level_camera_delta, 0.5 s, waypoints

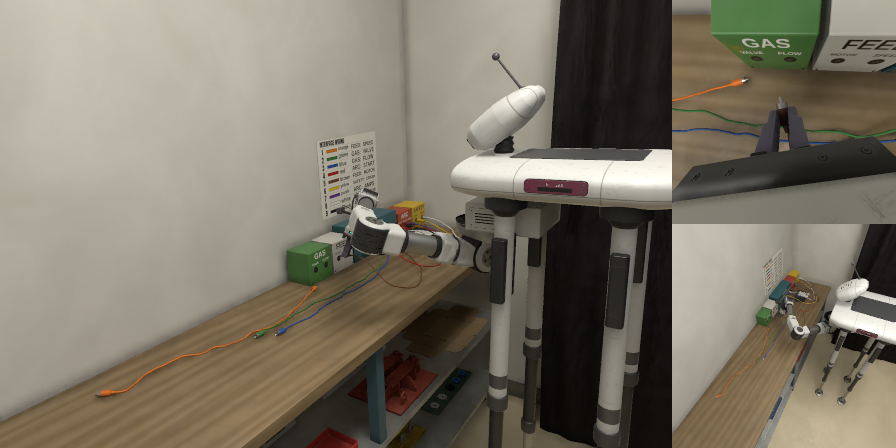R -1 552 1650, -39 91 16, 37 0 93, 14. Base. Camera 668, -2 26 97, 100 7 0

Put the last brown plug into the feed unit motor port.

R516539587501531500486 B500500500
